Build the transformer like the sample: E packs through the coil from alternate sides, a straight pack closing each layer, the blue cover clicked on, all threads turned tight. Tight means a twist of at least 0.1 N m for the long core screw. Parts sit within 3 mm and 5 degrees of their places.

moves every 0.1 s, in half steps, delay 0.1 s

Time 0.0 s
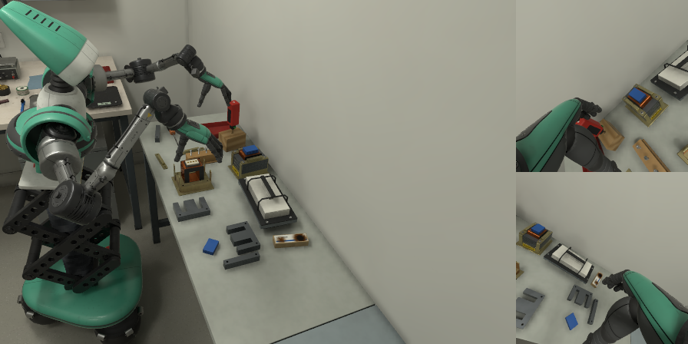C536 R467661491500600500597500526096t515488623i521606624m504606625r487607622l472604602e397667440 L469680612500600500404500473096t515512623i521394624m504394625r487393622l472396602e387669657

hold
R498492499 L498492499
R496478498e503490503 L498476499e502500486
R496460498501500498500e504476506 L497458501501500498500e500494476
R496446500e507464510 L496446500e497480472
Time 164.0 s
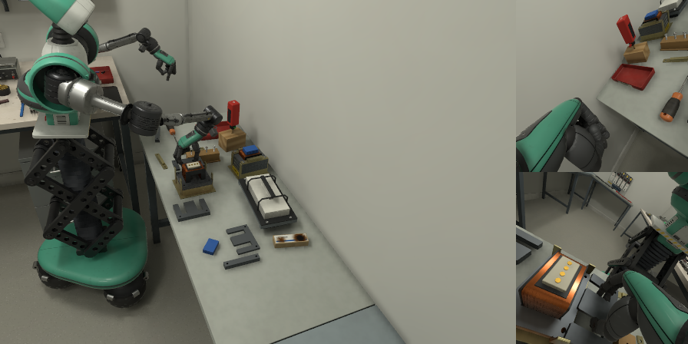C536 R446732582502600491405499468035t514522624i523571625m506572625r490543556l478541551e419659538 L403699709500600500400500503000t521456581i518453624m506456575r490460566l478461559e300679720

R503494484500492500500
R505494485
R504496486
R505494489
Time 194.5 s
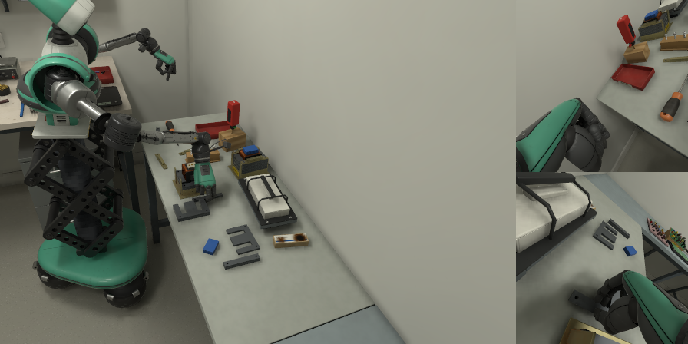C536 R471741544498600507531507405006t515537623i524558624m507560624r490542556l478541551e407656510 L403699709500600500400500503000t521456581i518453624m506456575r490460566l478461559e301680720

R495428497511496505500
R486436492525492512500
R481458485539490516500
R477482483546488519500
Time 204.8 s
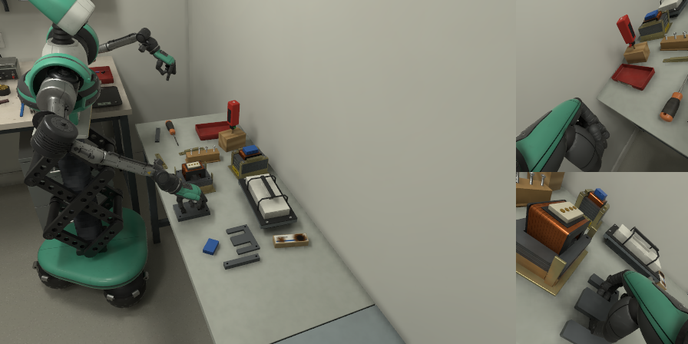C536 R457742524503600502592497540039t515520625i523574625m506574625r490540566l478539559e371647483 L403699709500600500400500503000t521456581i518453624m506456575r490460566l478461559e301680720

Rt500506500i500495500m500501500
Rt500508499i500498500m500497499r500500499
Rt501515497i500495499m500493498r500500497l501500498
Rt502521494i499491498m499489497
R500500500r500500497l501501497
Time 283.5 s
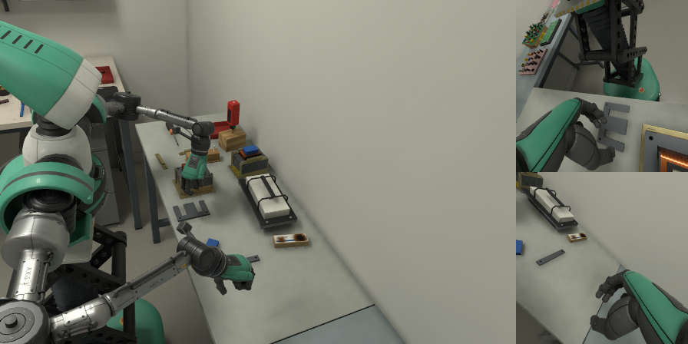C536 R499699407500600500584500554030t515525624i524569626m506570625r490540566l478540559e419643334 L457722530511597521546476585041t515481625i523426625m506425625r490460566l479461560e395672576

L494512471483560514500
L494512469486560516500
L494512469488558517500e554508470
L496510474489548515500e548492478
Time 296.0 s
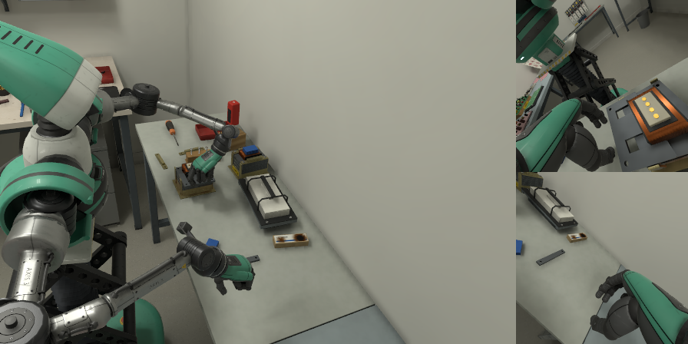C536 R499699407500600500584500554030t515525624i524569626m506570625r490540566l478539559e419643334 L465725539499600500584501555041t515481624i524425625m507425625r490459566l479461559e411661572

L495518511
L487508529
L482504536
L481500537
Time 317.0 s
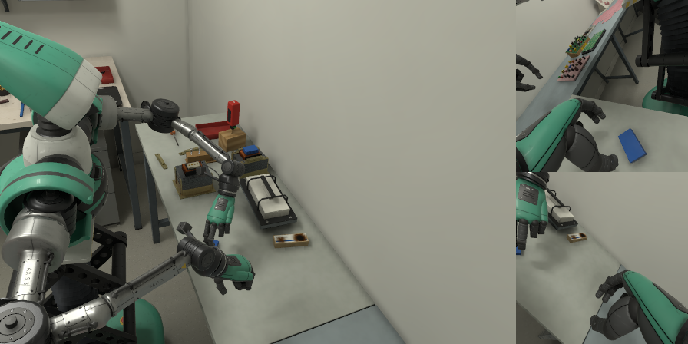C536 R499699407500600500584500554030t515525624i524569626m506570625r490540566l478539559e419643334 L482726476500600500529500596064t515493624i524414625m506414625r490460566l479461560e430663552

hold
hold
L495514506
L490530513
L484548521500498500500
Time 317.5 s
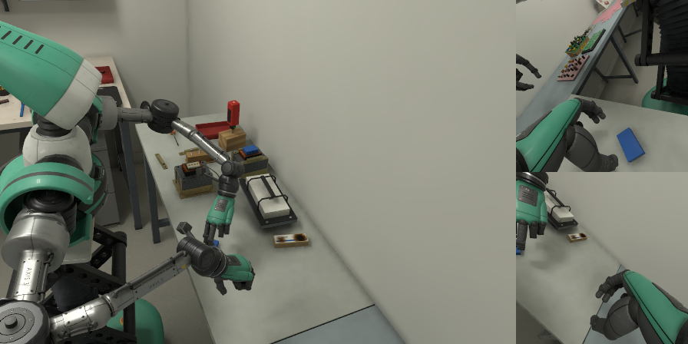C536 R499699407500600500584500554030t515525624i524569626m506570625r490540566l478539559e419643334 L481729478500600500529500596064t515493624i524414625m506414625r490460566l479461560e429665553

L482558525e480520515
L486554520501498498500e487514509
L493542510
L498534504500498500500
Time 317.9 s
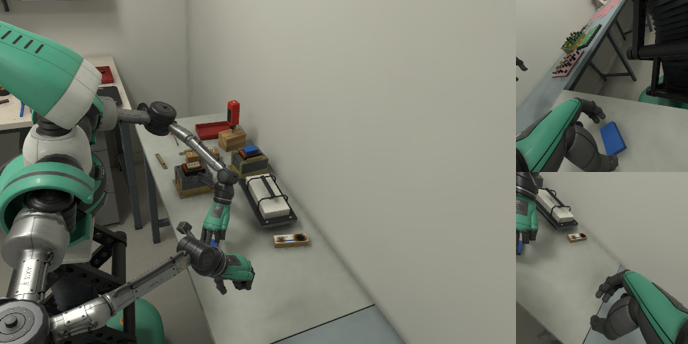C536 R499699407500600500584500554030t515525624i524569626m506570625r490540566l478539559e419643334 L478740482500600501527499596064t515493624i524414625m506414625r490460566l479461560e427668554

L500526500
L500514500
hold
hold
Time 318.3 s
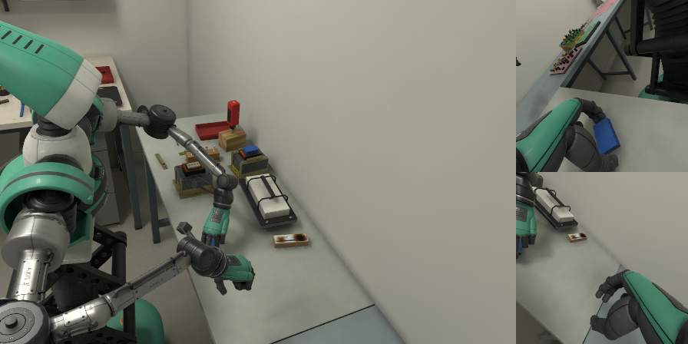C536 R499699407500600500584500554030t515525624i524569626m506570625r490540566l478539559e419643334 L478744482500600500527500596064t515493624i524414625m506414625r490460566l479461560e426670554

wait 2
L500500500t500496500i500503500m500503500
Lt500490500i500509500m500508500
Lt500488500i500512500m500512500
Lt500495500i500502500m500502500
Lt501481497i499506499m500506498r500500498l500500498
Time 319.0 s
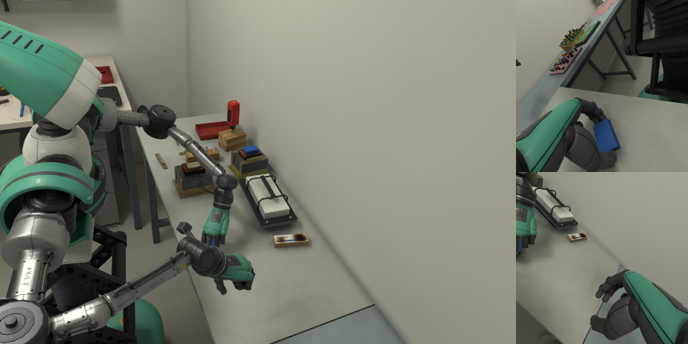C536 R499699407500600500584500554030t515525624i524569626m506570625r490540566l478539559e419643334 L478744482500600500527500596052t515488625i524421626m506420626r490460566l479461560e426670553

Lt502466492i498513498m500512496r500500497
Lt503462489i498518497m499517495l501500497
Lt503464490i499519497m499518495r500500497
Lt503462489i499522496m499521494r500500497l501499497
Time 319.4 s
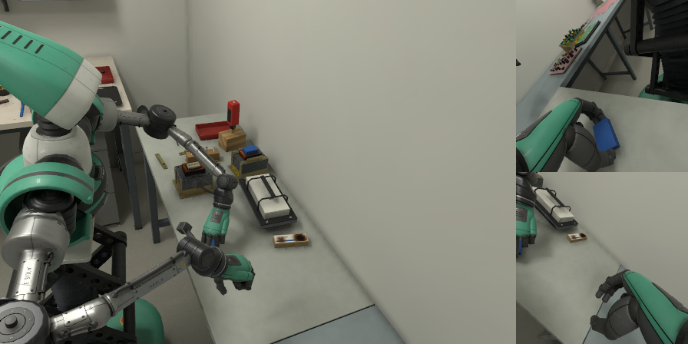C536 R499699407500600500584500554030t515525624i524569626m506570625r490540566l478539559e419643334 L478744482500600500527500596049t515484624i524420625m506420625r490460562l479461556e426670553

hold
Lt503463489i498521496m500520495r500500497l500500498
Lt503465490i498519497m500518495l500500498
L500496500t503467491i498517497m500517496r499499497l500500498
L500480500t503468492m500516496l500499498
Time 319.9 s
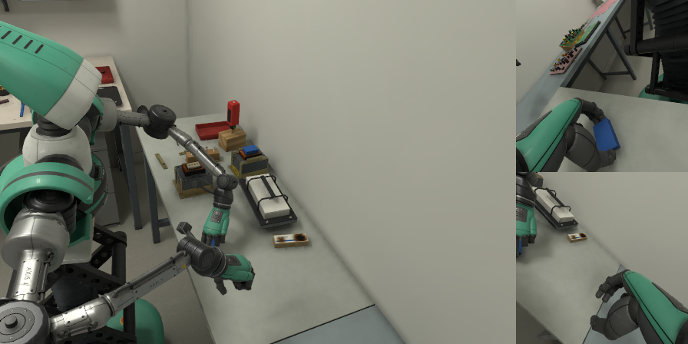C536 R499699407500600500584500554030t515525624i524569626m506570625r490540566l478539559e419643334 L478744482500600500527500596049t515485624i523421625m506420625r491460559l479460553e426670554

L498460504500498500500t503469492i499516497m500515496
L493448525500480500500t502470492r500499499l500499499
L486446551500460500500t502470493r500499499l500499499
L477454569500446500500i499515498r500499499e429462582
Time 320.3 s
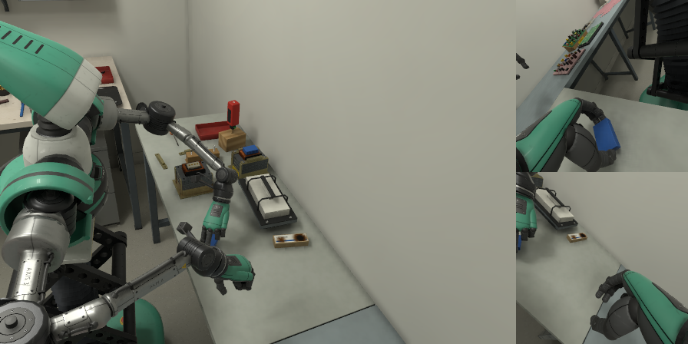C536 R499699407500600500584500554030t515525624i524569626m506570625r490540566l478539559e419643334 L477734487500600501512499599049t515485624i524421625m507420625r490458557l478459552e421666562

L476462577500438500500e418460579
L474468581500434500500e410462571
L474468581500434500500e406464560
L474468581499434502500e405468549
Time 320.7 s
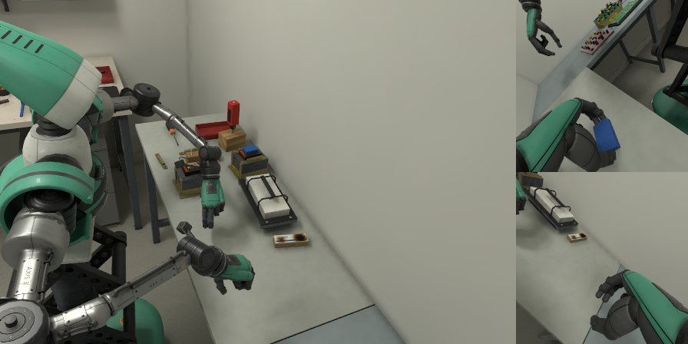C536 R499699407500600500584500554030t515525624i524569626m506570625r490540566l478539559e419643334 L473727502501600501471500596049t515485624i524421625m507420625r490458556l478458551e402657578

L476468581499434502500e408468537
L474468581500434500500
L474468581500434500500
L476468581500434500500
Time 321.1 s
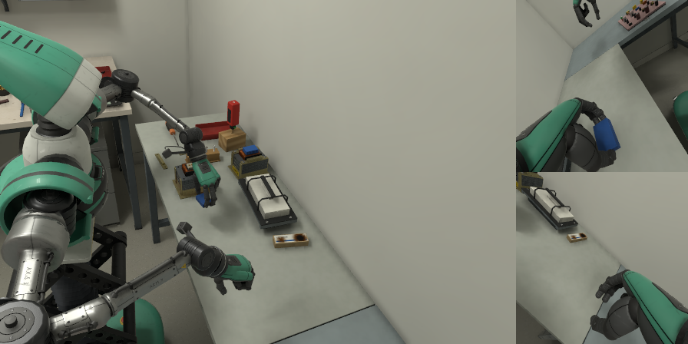C536 R499699407500600500584500554030t515525624i524569626m506570625r490540566l478539559e419643334 L467719521501600500425501567049t515485624i524421625m507420625r490458556l478458551e382651584

L476470581499434502500
L475472579499432502500
L475474579501432503500
L474480581502434501500t503470493r500499499
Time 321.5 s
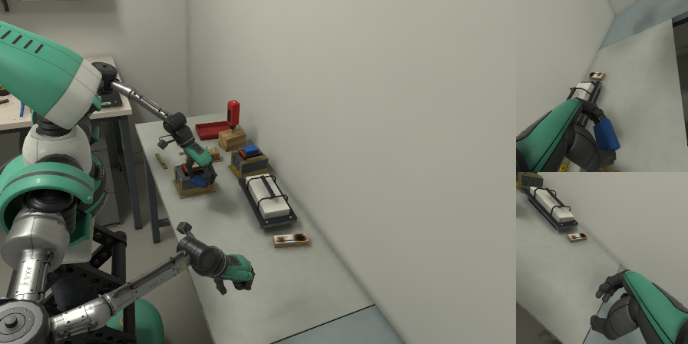C536 R499699407500600500584500554030t515525624i524569626m506570625r490540566l478539559e419643334 L461713538500600500403500523049t515485624i524421625m507420625r490458556l478458551e365648585

L476484581500434500500
L476490581500432500500
L476496577499436502500
L480498563500448500500
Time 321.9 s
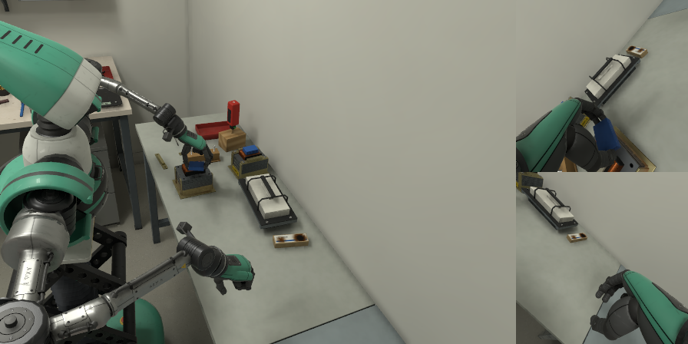C536 R499699407500600500584500554030t515525624i524569626m506570625r490540566l478539559e419643334 L457711554500600500402500480049t516485624i524421625m507420625r490457556l478458551e355645584

L485500546500462500500
L494500523502478501500
hold
hold
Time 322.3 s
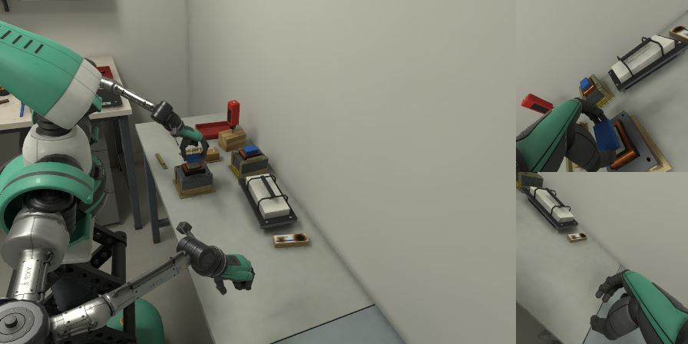C536 R499699407500600500584500554030t515525624i524569626m506570625r490540566l478539559e419643334 L454711562500600500410500457049t516485624i524421625m507420625r490457556l478458551e354645583

hold
hold
hold
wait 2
L495510491513500500500
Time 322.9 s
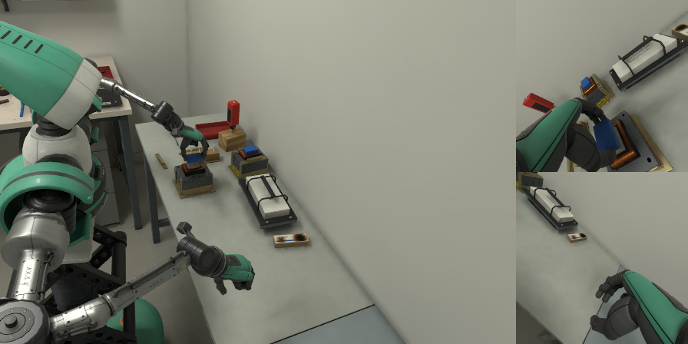C536 R499699407500600500584500554030t515525624i524569626m506570625r490540566l478539559e419643334 L454711562500600502409501457049t516485624i524421625m507420625r490457556l478458551e354645583

L492520483526498496500
L494524484526498496500
L496522489519500498500
L499514497510500498500
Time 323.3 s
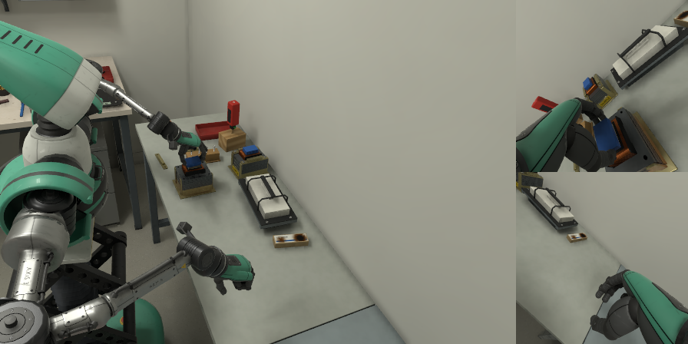C536 R499699407500600500584500554030t515525624i524569626m506570625r490540566l478539559e419643334 L453716560502598518410510458049t516485624i524421625m507420625r490457556l478458551e359647584

L503508503
L503504508496500505500
L503504508490500508500
L502502510481500507500
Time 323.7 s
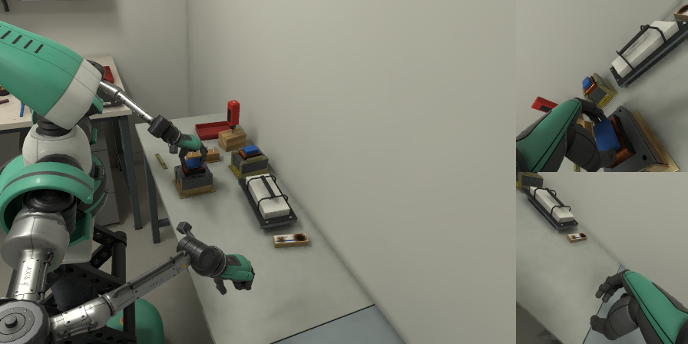C536 R499699407500600500584500554030t515525624i524569626m506570625r490540566l478539559e419643334 L454717561500599515410506458049t516485624i524421625m507420625r490457556l478458551e359647584

L500504509477500503500
L500506504478502499500
L499506502486502496500
L498504499493500497500
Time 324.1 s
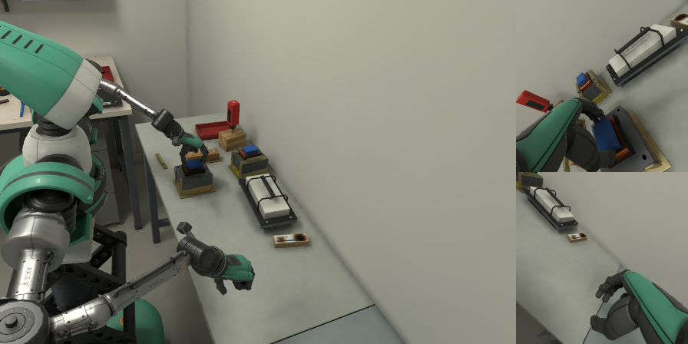C536 R499699407500600500584500554030t515525624i524569626m506570625r490540566l478539559e419643334 L454718562500600501409500458049t516485624i524421625m507420625r490457556l478458551e356646584

hold
hold
L499508497t504470492i498516497m499515496
L499514497
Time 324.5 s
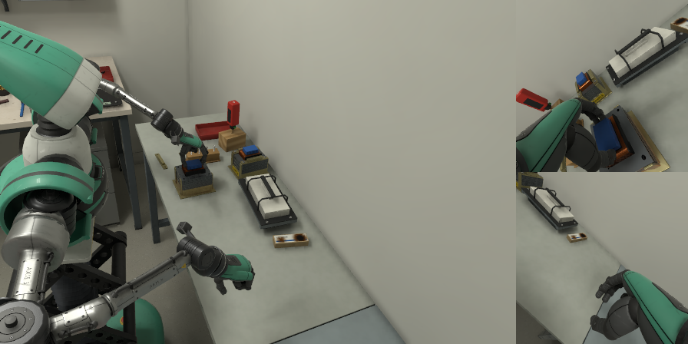C536 R499699407500600500584500554030t515525624i524569626m506570625r490540566l478539559e419643334 L454718562500600500409500458049t516485624i524421625m507420625r490457556l478458551e355646584

L499518497
L498524499t504466491i499517497m499516496
Lt504465490i499518497
Lt503464490m500517496
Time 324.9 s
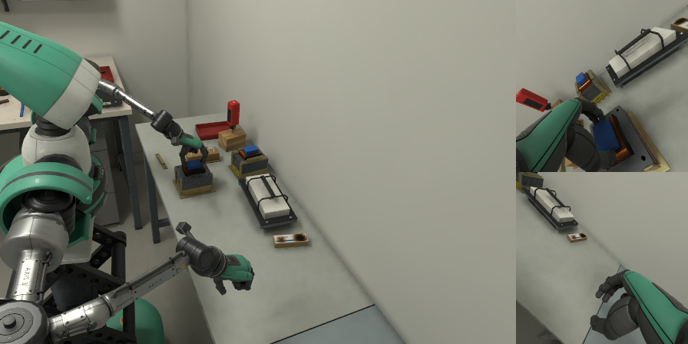C536 R499699407500600500584500554030t515525624i524569626m506570625r490540566l478539559e419643334 L454719562501600500409501458049t515485624i523421625m505421625r490457556l478458551e356646584

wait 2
L496510498t501482497i500509499m500509498
L496500498t501500500i500501500m499500500
Lt500501500i500499500m499500500
L499500497t500502500i500499500m500499500
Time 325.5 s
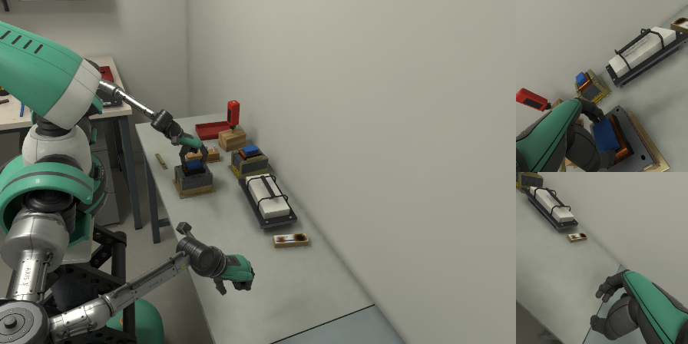C536 R499699407500600500584500554030t515525624i524569626m506570625r490540566l478539559e419643334 L454719562500600500409500458052t515486624i523420625m505419625r490457556l478458551e355646584

Lt500501500i500499500m500499500
L498498499t500502500i500498500m500498500
L498486499t500507500i500493500m501493500r500501504l500501503
L498470499t500506500i500493500m501493500r500501503
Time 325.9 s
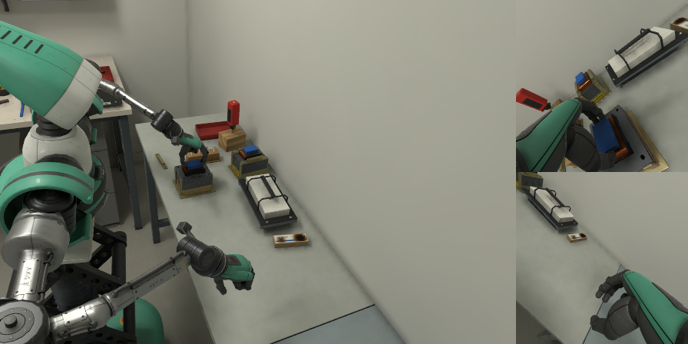C536 R499699407500600500584500554030t515525624i524569626m506570625r490540566l478539559e419643334 L453718561500600500409500458057t515488624i523417625m505417625r490457556l478458551e355646583

L500462500i500496500m501496500r500502506l501502506
L500464500t500501500i500501500m500501500r500501504
L500478500r500500504l500500503
Lt500499500m500502500r500500503l500500502
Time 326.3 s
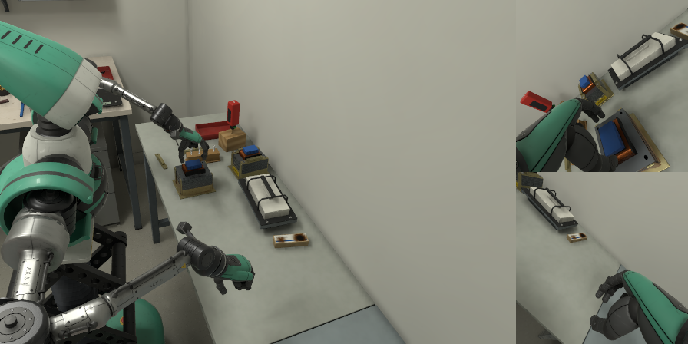C536 R499699407500600500584500554030t515525624i524569626m506570625r490540566l478539559e419643334 L453711561500600500409500458066t515494624i523412625m506412625r490459562l479461557e353644583

Ll500500502
Lr500500502
L500498500r500500501
Lt500502501i499498501m500505499
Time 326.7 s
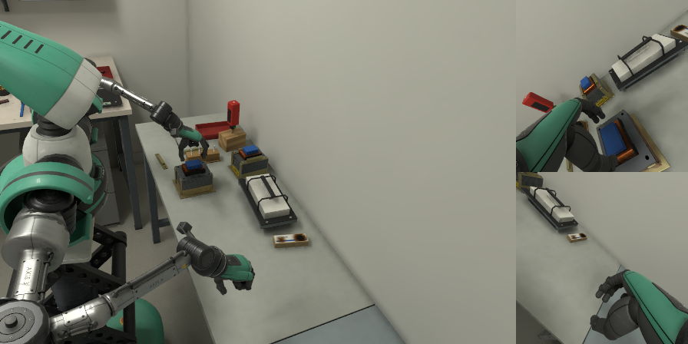C536 R499699407500600500584500554030t515525624i524569626m506570625r490540566l478539559e419643334 L454711561500600500409500458064t515493624i523413625m506413625r490459565l478461559e353644583

Lt500508501i497491501m499521490
Lt500514500i494485499m499539469
Lt501516499i494486498m500534461r500501501
Lt500511498i495491498m501518463
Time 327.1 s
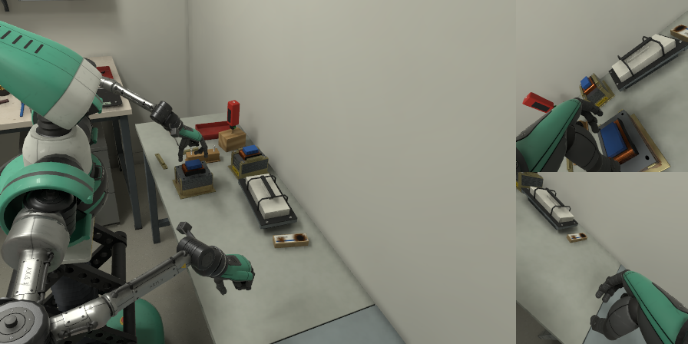C536 R499699407500600500584500554030t515525624i524569626m506570625r490540566l478539559e419643334 L454711561500600500409500458067t515507624i518398625m505452595r490459566l478461559e353644583

Lm501505480
hold
Lt500501500m500500497
hold
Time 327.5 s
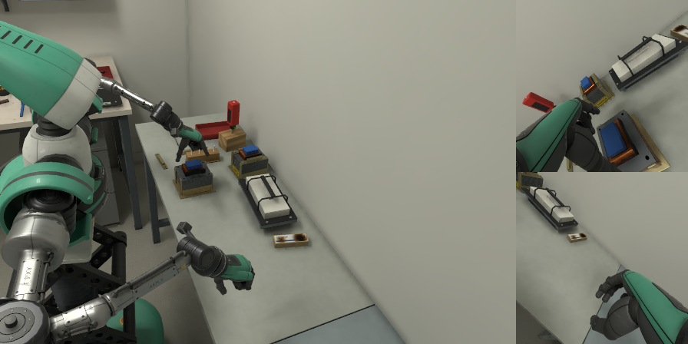C536 R499699407500600500584500554030t515525624i524569626m506570625r490540566l478539559e419643334 L454711561500600500409500458071t515512623i515395624m506456575r490460566l478461559e353644583

Lm500500499
hold
L498500508t500495501i500504501
L496498529t500490501i500510501
L492498556500498500500t500488501i500512501e475500493
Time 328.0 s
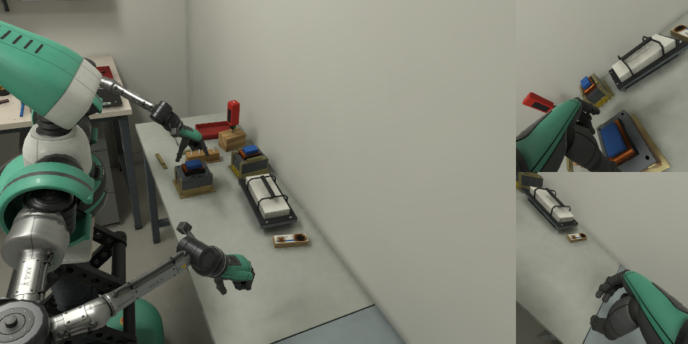C536 R499699407500600500584500554030t515525624i524569626m506570625r490540566l478539559e419643334 L453711563500600500409500458066t515509624i515399625m506456574r490460566l478461559e352644583

L488500583500496500500t500494500e468500492
L487506600500494500500t500495500e469500490
L487512606t500494500i500503500r500500499
L485526605500496500500t500498500i500499500r500499500
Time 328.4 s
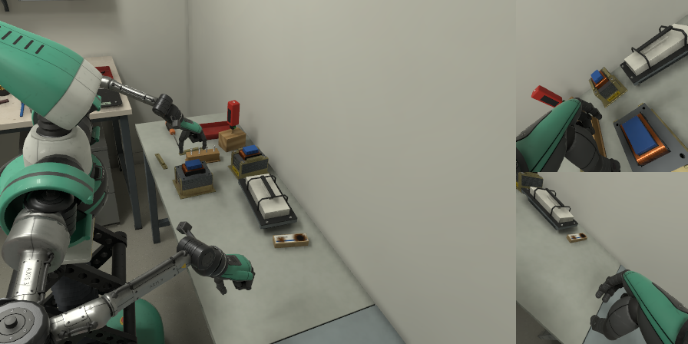C536 R499699407500600500584500554030t515525624i524569626m506570625r490540566l478539559e419643334 L451711581500600500411500455051t515499624i515409626m506456574r490460566l478461559e346644581

L487530604500496500500i500499500
L488532602500494500500
L487532600
L486532602503496499500
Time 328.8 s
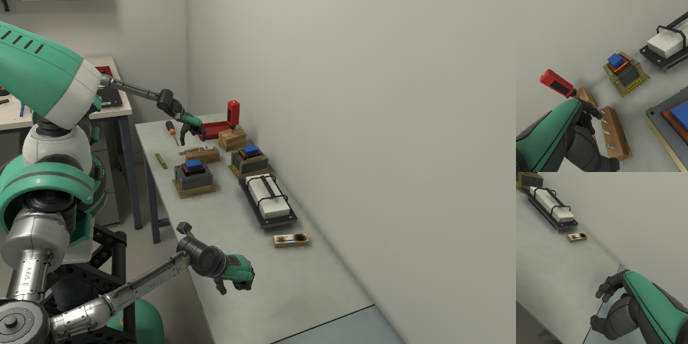C536 R499699407500600500584500554030t515525624i524569626m506570625r490540566l478539559e419643334 L448718603500600499412499452050t515498624i515409626m506456574r490459566l478461559e347644581

L486532602503494499500
L488530593r500501500
L490522575500496500500
L495514550
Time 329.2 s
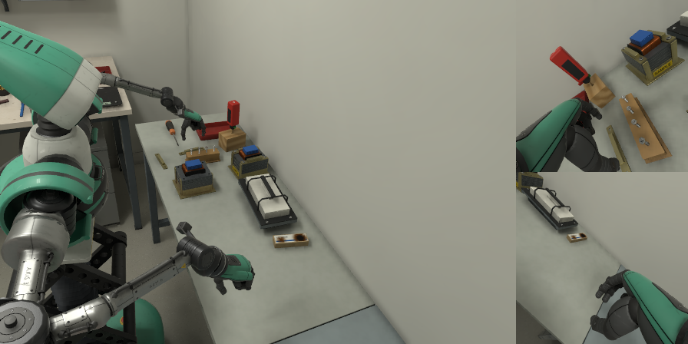C536 R499699407500600500584500554030t515525624i524569626m506570625r490540566l478539559e419643334 L446725624500600500414500450050t515498624i515409626m506456574r490460566l478461559e352645583

L498506523
hold
hold
L497514492
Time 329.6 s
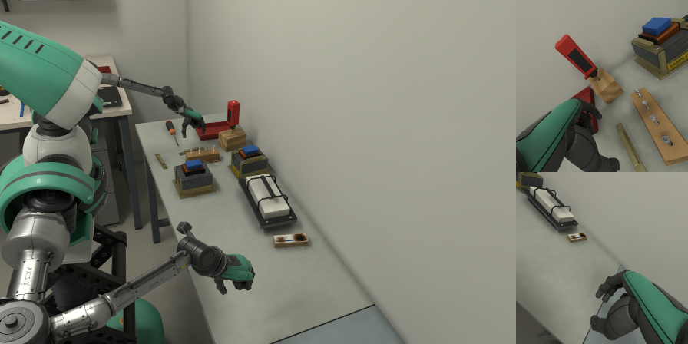C536 R499699407500600500584500554030t515525624i524569626m506570625r490540566l478539559e419643334 L445726628500600500414500449050t515498624i515409626m506456574r490460566l478461559e354646583

L493532486
L490550478
L489558475
L493552481
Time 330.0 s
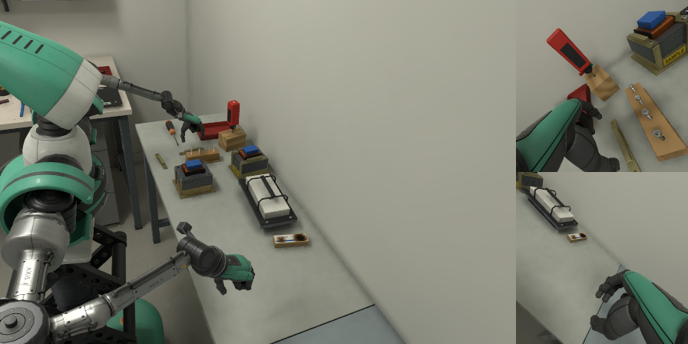C536 R499699407500600500584500554030t515525624i524569626m506570625r490540566l478539559e419643334 L444734625500600500414500449050t515498624i515409626m506456574r490460566l478461559e354646583

L495542491500498500500
L497532497
L500526500
L500514500
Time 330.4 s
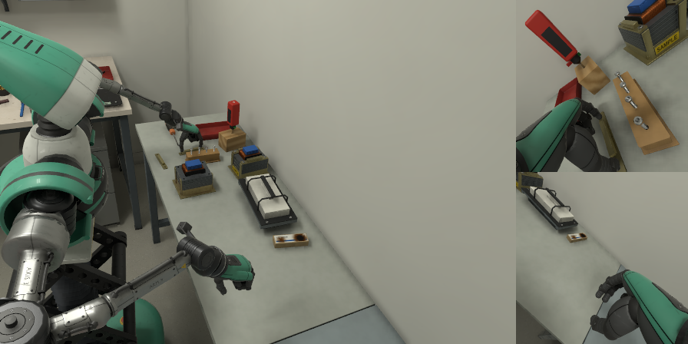C536 R499699407500600500584500554030t515525624i524569626m506570625r490540566l478539559e419643334 L443743623500600500415500448050t515498624i515409626m506456574r490460566l478461559e357648584

hold
hold
hold
hold
hold
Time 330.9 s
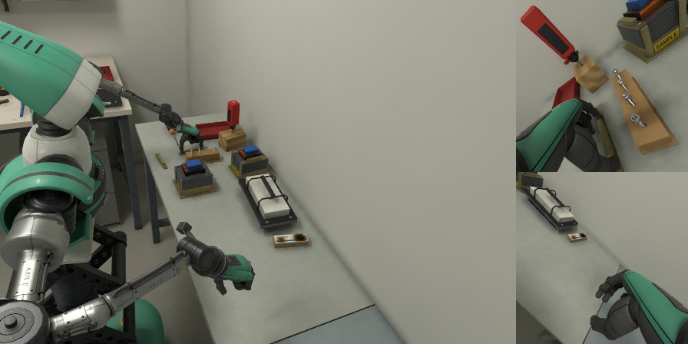C536 R499699407500600500584500554030t515525624i524569626m506570625r490540566l478539559e419643334 L443743623500600500414500448050t515498624i515408626m506456574r490460566l478461559e357648584

hold
Lt500498500
L500502500t500492500i500506500
Lt500488500i500511500
Lt500494500i500511500
Lt501500500i500499500
Lt501495500i501504500m500500499r500500499
Lt501489500i501509500m500500497r500500497l501500498
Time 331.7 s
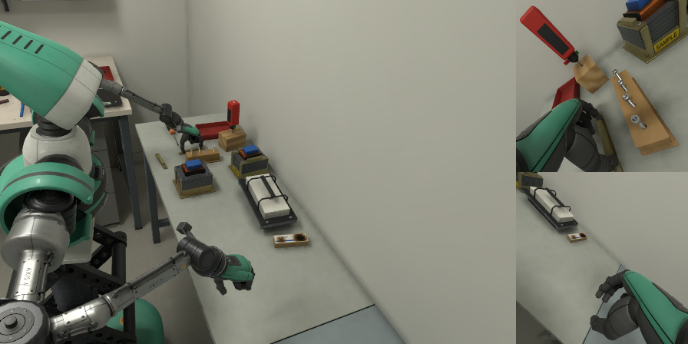C536 R499699407500600500584500554030t515525624i524569626m506570625r490540566l478539559e419643334 L443743623500600500414500448043t515492624i515412625m506456574r490460566l478461559e357648584

Lt500484499i501515500
Lm500500497r500500497l501500497
Li501516499m500500497r500500497
Lt501485499m500500497r500500497l500500498
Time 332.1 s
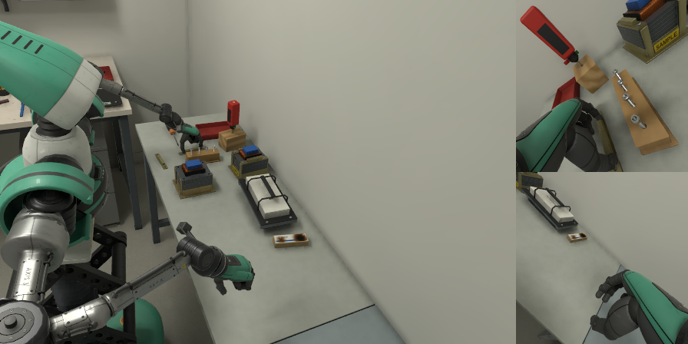C536 R499699407500600500584500554030t515525624i524569626m506570625r490540566l478539559e419643334 L443743623500600500414500448041t515491624i515413625m506456570r490460562l479460556e357648584

Lm500500497r500500497l500500498
hold
Lm500500497r500499497l500499498
hold
L497490501m500500497l500499498
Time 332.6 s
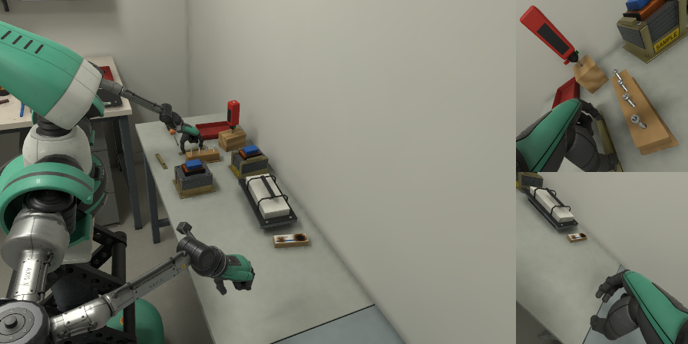C536 R499699407500600500584500554030t515525624i524569626m506570625r490540566l478539559e419643334 L443743623500600500414500448041t515491624i515413625m506456566r491460558l479460553e357648584

L498474499r499499498l500499498
L502446492
L503424479500502500500m500499499r499499499l500499499
L504414462500504500500e457484489
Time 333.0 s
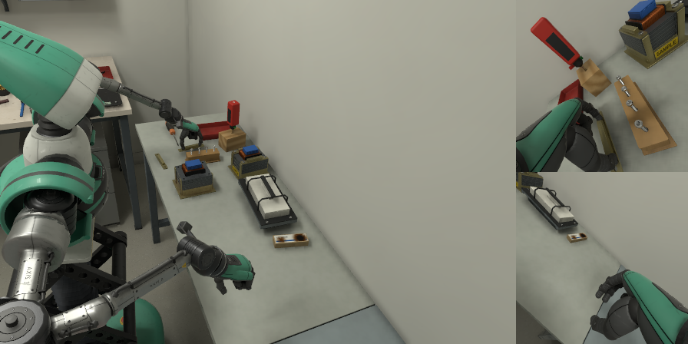C536 R499699407500600500584500554030t515525624i524569626m506570625r490540566l478539559e419643334 L443731620500600500414500449041t515491624i515413625m506455563r490459556l478458551e352645583

L507418442500504500500r500498499e455490488
L509432423500504500500
L512446411500506500500
L512464402499506502500
